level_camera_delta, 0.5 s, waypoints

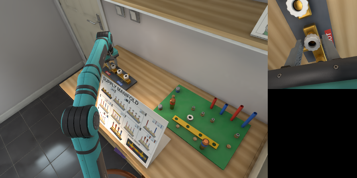R -244 751 823, 1 100 0, -81 0 -58, 43. Base. Camera 833, -10 78 62, 99 13 0

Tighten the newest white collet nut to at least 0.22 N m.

R500501501499365501500
